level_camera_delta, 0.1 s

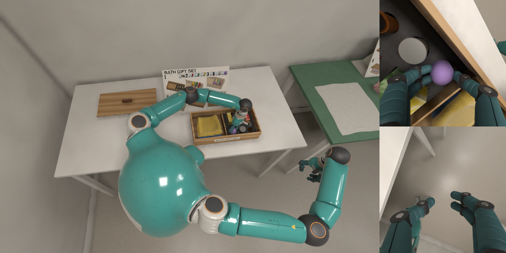R 555 925 270, 0 100 1, 66 1 -75, 30, tips 0 -24 145, 12 23 147, -12 23 147. L 253 1050 582, -11 99 -9, -62 -14 -77, 39, tips 0 27 145, 12 -28 146, -12 -28 146. Base. Camera 1101, -1 86 50, 100 2 0

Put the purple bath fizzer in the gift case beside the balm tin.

R500500500500500500501t500500500i500500500m500500500 L500500500500500500508t500504500i500496500m500496500 B500500500
